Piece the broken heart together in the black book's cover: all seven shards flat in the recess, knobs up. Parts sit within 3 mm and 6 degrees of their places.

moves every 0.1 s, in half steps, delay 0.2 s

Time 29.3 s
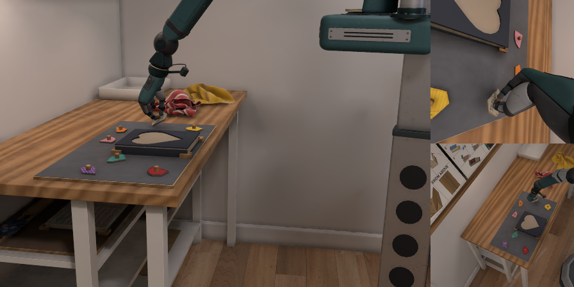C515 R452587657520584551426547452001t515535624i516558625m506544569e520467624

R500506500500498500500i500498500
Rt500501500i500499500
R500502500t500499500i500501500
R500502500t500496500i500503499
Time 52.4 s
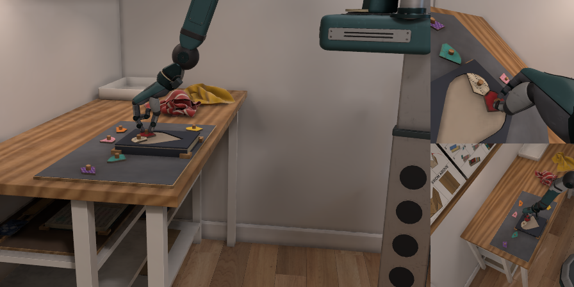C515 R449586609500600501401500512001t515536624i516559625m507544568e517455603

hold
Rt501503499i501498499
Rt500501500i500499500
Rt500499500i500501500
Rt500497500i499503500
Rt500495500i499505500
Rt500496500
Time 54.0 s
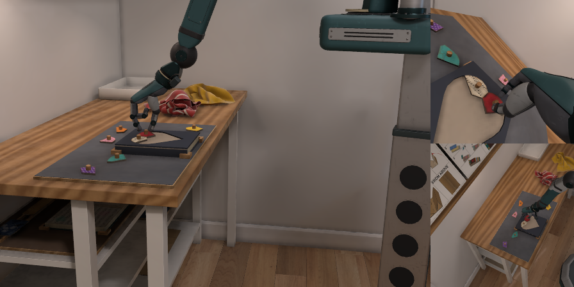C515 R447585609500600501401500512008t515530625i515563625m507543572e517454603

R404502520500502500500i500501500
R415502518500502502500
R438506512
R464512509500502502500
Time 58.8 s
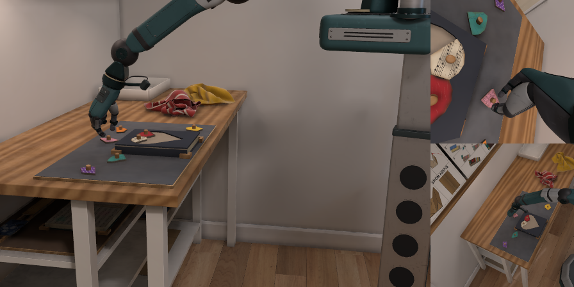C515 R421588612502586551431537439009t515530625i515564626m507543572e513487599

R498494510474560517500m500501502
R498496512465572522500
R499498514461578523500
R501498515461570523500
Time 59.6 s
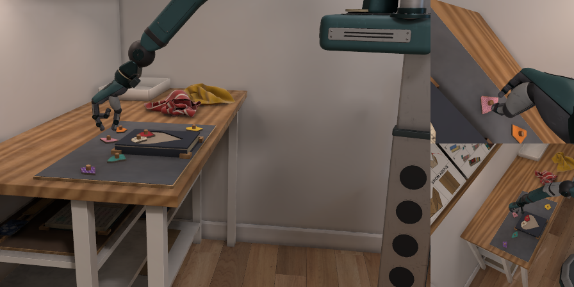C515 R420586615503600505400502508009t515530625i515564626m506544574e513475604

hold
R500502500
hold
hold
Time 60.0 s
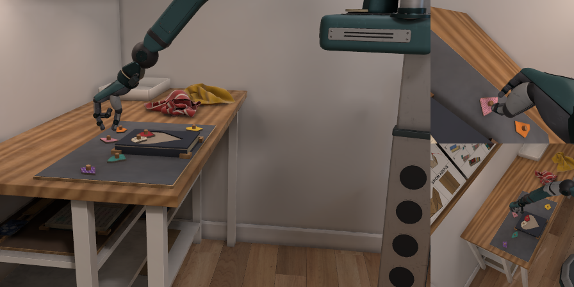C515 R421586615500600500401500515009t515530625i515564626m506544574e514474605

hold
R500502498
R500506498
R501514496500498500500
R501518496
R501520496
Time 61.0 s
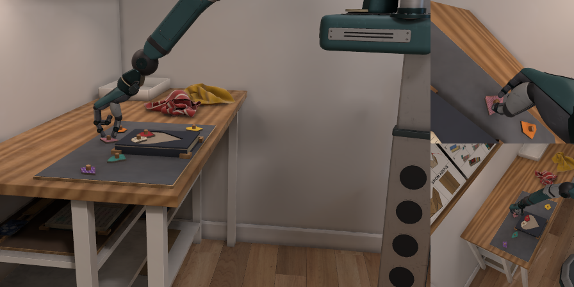C515 R421592614500600500401500514004t515533625i516560626m506544574e513479604

Rt500505498i500495498m500500497
Rt500506498i500494498
Rm500500497
R500498500i501495499m500500497
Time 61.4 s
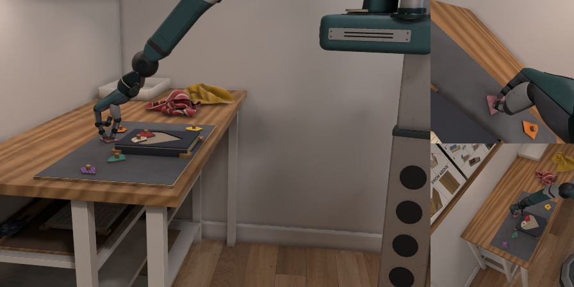C515 R421593614500600500401500514001t515535624i516558625m506544572e513480604

R500490500
R502478500
R512460500
R529446499
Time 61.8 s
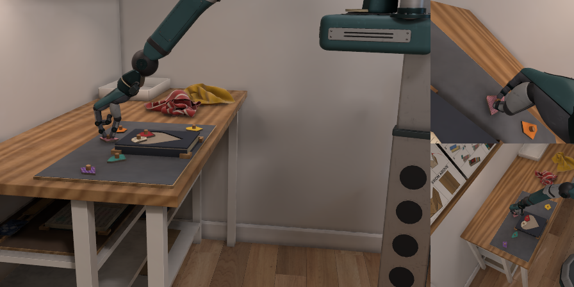C515 R421591614500600500401500514001t515535624i516558626m506544569e513479604

R556452495498502500500
R585468492496506499500
R610484491496506499500
R622496491496506499500
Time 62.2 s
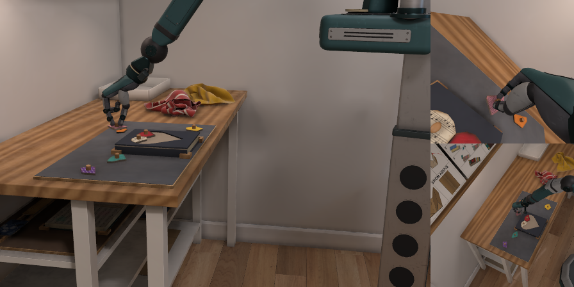C515 R432581613499600499401499517001t515535624i516558626m506544569e516459604

R610502491496506497500
R589508491496504497500
R558516495
R529520498
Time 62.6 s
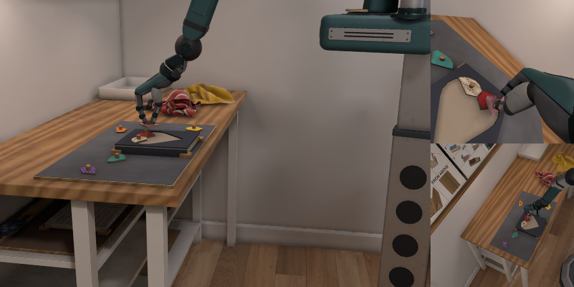C515 R455581611499600497402500521001t515535624i516558626m506544569e520448605

R511518498
R504512499
hold
hold
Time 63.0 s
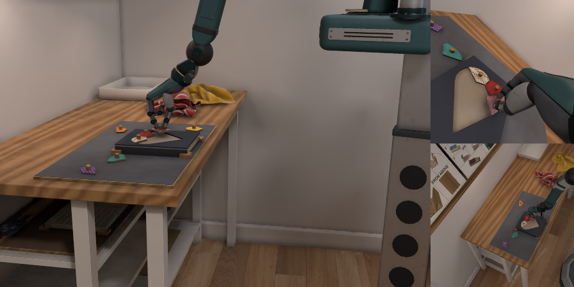C515 R459584610500600497402501521001t515535624i516558626m506544569e519449605

hold
R500502500497504504500t502505499m500500499
R500504500497504506500
R500508500499502504500
R500510500
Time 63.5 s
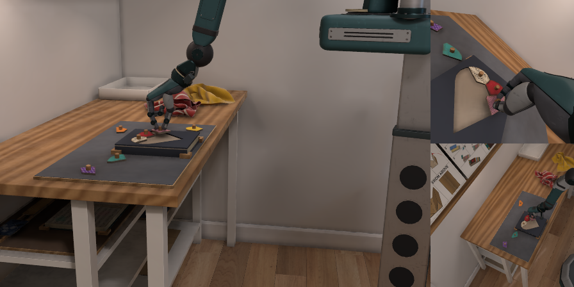C515 R459585610498600496403499523001t515535625i516558626m506544569e519450605

R500508502
R499504504
R497500506
R494500509
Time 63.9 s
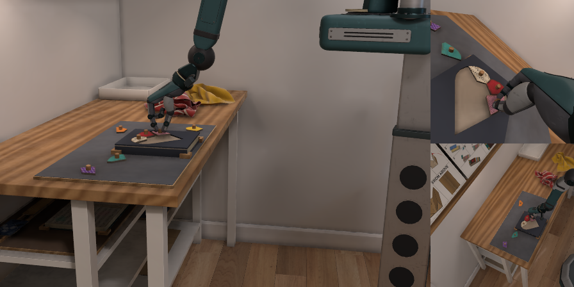C515 R459586611497600496403498523001t516535625i516558626m506544568e518451605

R492500511502500500500
R494500511
R496500509
hold
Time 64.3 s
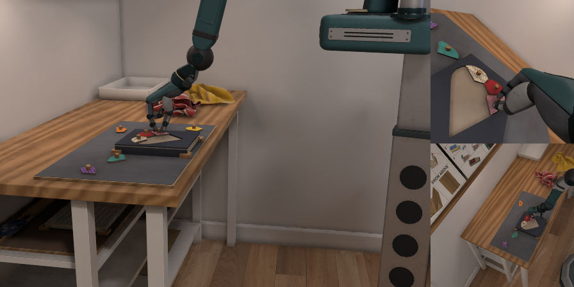C515 R458586612497600496403498523001t516535625i516558626m506544568e518452606

R500502502
hold
hold
hold
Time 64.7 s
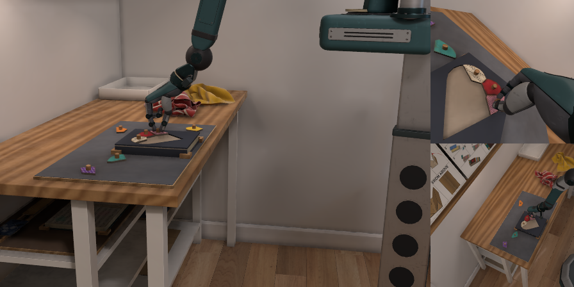C515 R457587613497600497403498523001t516535625i516558626m506544568e518452606

Rt500503499i500498499
Rt500501500i500499500
Rt500498500i500502500
Rt500496500i500504500
Rt500494500i499507500m500500502
Ri499506500
Rt499498500i499503500m500500502
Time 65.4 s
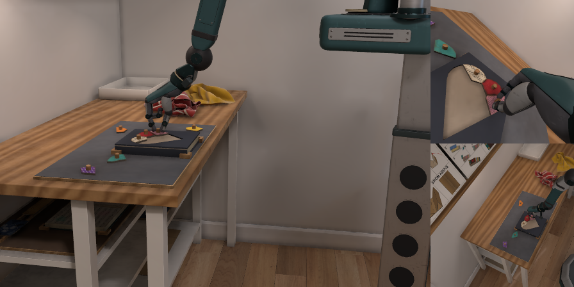C515 R457587613497600497403498523005t516532625i516560626m506544568e518452607

Rm500500502
R500496500i500499500m500500502
R500488500m500500502
R498478498m500500502
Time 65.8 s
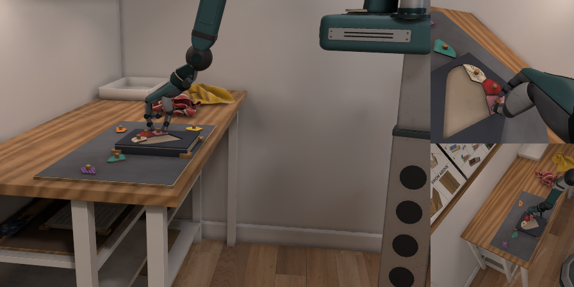C515 R457587613497600497403498523010t515529625i515565626m506544571e518452607

R496472491500498500500
R488476477500494500500m500500502
R478486457500490498500
R466496432500484498500
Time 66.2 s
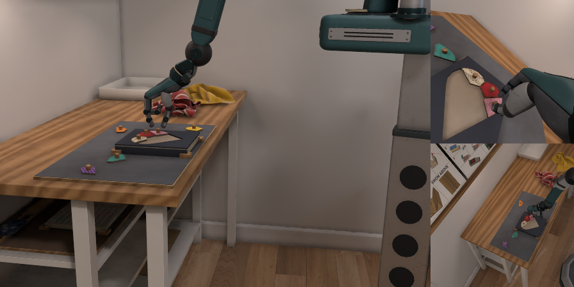C515 R457582612497600497402498522010t515529625i515564626m506544573e519448605

R456500412502480500500
R451500399502478500500
R448498392500478498500
R447500388500478498500
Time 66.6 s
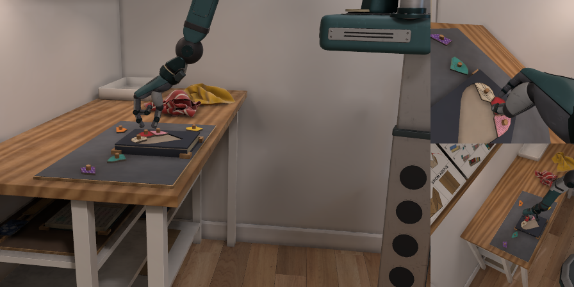C515 R449581597498600497400498509010t515529625i515564626m506544574e518451595

R446500390502478500500
R446500390502478500500
R446498390502480500500
R450498392500482500500
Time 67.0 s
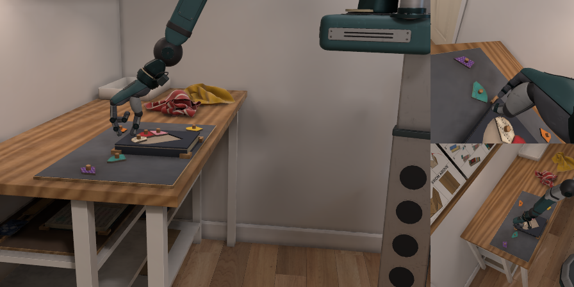C515 R437581573500600499400500493010t515529625i515564626m506544574e516458583

R453498397500484500500
R460500413500486502500
R470504435500490502500
R481512460500494502500
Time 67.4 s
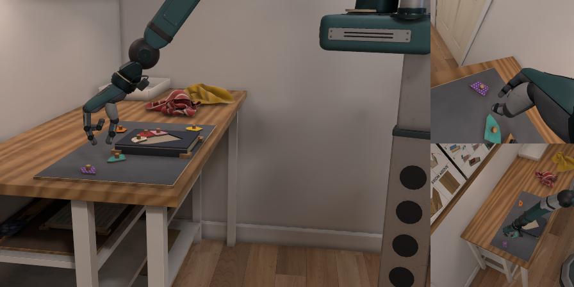C515 R427581554501600500402501481010t515529625i515564626m506544574e515466575

R492522480
R498524491
R500518498
R500510500
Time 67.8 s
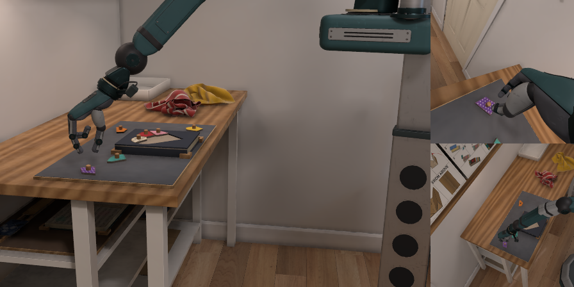C515 R422584544500600500403500476010t515529625i515564626m506544574e515475571

R500506500
R500504500
hold
hold
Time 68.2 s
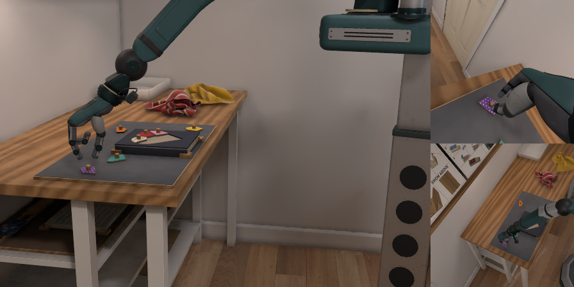C515 R422587544500600500403500476010t515529625i515564626m506544574e515477571

hold
R500502500
R500506500
R502512500
R502518498500498500500
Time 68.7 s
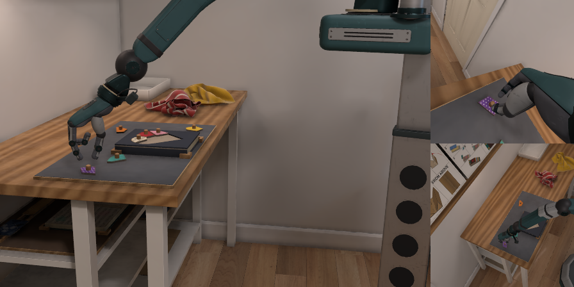C515 R422587544500600500403500476010t515529625i515564626m506544574e515478571

R502522498
R502520500t500506500i500494500
R500514500500500500500
R500510500t500506500i500494500
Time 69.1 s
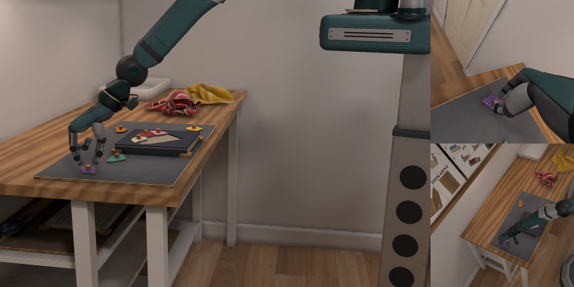C515 R423591543500600500403500475010t515529625i515564626m506544574e515481571

Rt501505498i501494498m500500499
Rt501505498m500500497
Ri501495499
Rt500506499i501495499m500500497
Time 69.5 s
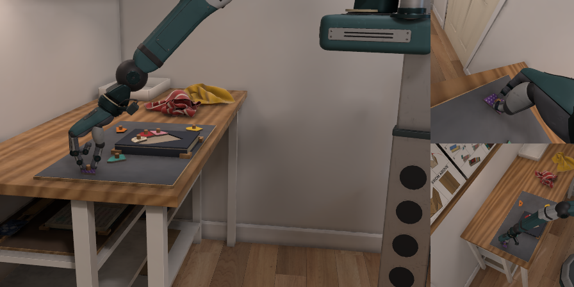C515 R423593543500600500403500475002t515535625i516558626m506544574e515484571

Rm500500497
R500494502
R500486500502498500500m500500498
R500480498508490500500
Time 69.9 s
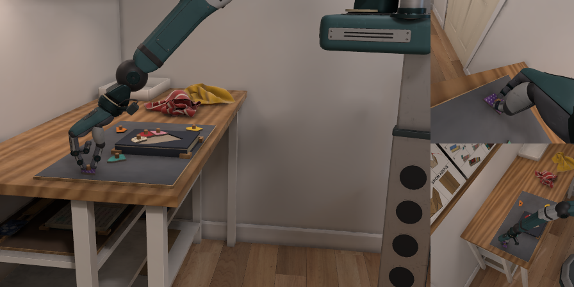C515 R423593543500600500403500475001t515535625i516558626m507544570e515483571

R503480494516478501500
R504488493526460501500
R504496491536446501500
R506502489542434502500
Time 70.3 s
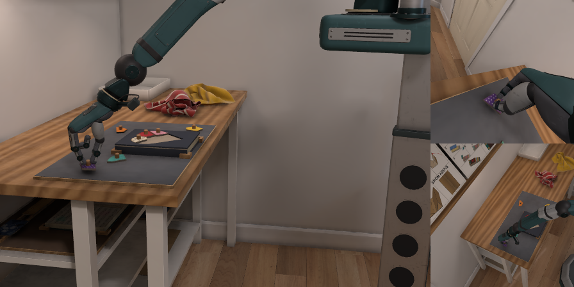C515 R423589543499600506406501467001t515535625i516558626m507544569e515480570

R507502487546426503500
R508502489538436501500
R505504493528450501500
R503506496518468501500
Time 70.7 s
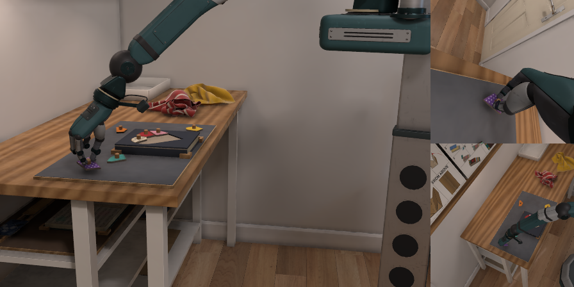C515 R424589541486592536435519426001t515535625i516558626m507544569e516483567

R502508498508484500500
R502506498
R500504500500498500500t501504499i501496499
R500502500t500501500i500499500
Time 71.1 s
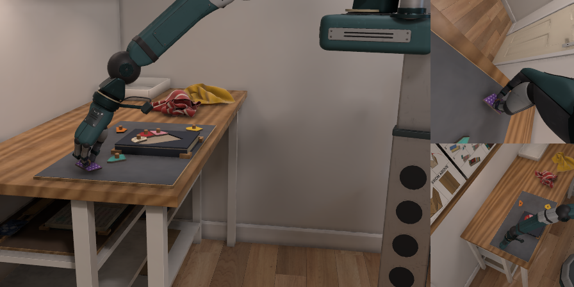C515 R424590541477587543451528418001t515535625i516558626m507544569e517486566

R500502500t500499500i500501500
R500502500t500497500i500503500
Rt500495500i499505500
Rt500494499i499506499m500500502
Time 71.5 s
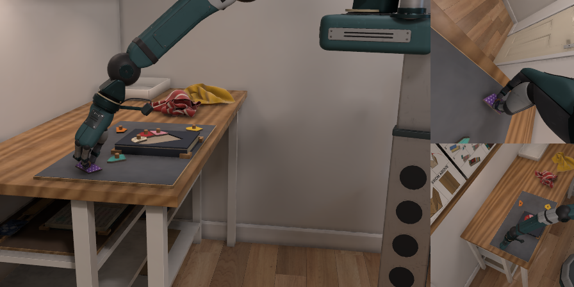C515 R424591541477587543451528417002t515534625i516559626m507544569e517486566

R502498500t500497499i499504499
R502492500500502500500t500499500m500500502
R500484502496506499500m500500502
R495478503490520500500m500500502
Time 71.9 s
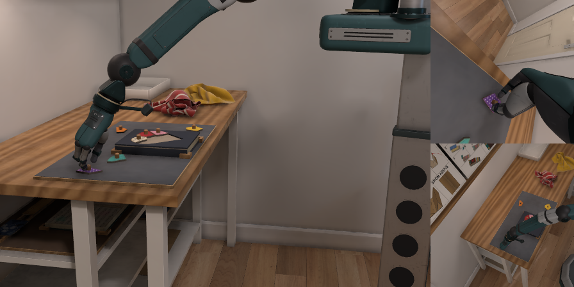C515 R424591541477587543451528417010t515529624i515564625m507544570e517486566

R495480505480536498500m500500502
R492486509466558497500i500499500
R491494515456574497500m500500502
R493498517451576499500
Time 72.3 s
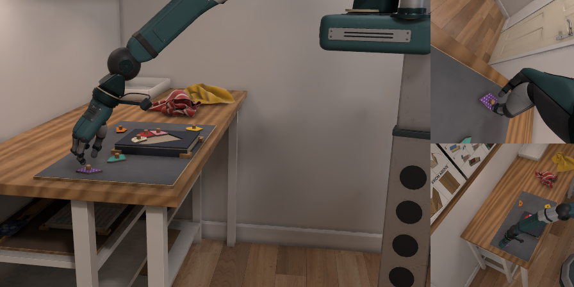C515 R423587541486592536435519426010t515529625i515565625m507544573e516481567

R495498515455568499500
R498498512465550499500
R496498507478532500500
hold
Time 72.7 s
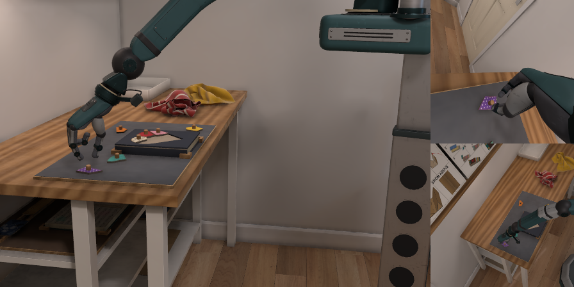C515 R423587544499600507406502466010t515529625i515564625m507544574e515478571

R500502500498504500500
hold
hold
hold
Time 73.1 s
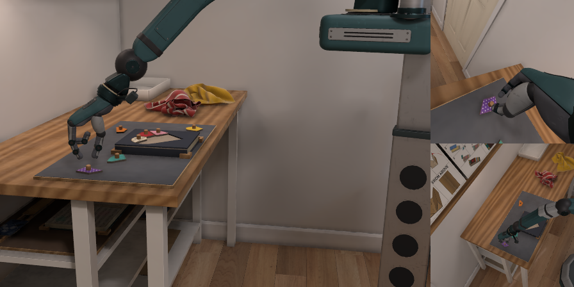C515 R422587544500600500403500476010t515529625i515564625m507544574e515478571

R502502500
R502506500
R502512498
R502518498
R502520498
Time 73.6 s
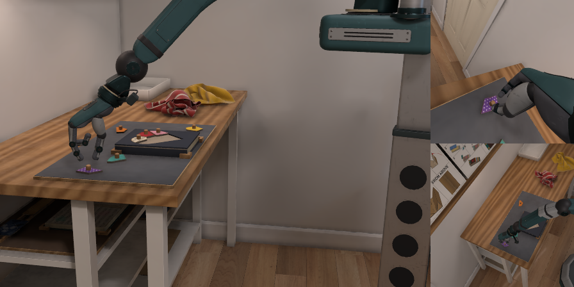C515 R423588544500600500403500476010t515529625i515564625m507544574e515478571

R502520500t500506499i500496500
R500514500
R500510500500500500500t500506500i500496500
Rt500502500i500497500
